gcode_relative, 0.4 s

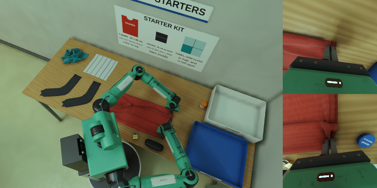R 485 41 837, 0 2 -100, 79 -61 -1, 6. L 631 221 837, 0 -1 -100, 79 -61 1, 4. Base. Camera 156 -293 2303, 16 45 -88, 95 -30 3

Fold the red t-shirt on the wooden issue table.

T1 G91 G1 X-5.6 Y4.7 Z21.2 A-1.4 B-1.8 C0.2 S5.5
T2 G91 G1 X-5.3 Y5.6 Z20.7 A-1.6 B-1.8 C-0.2 S0.0
M100 (base) 0.0 0.1 0.0
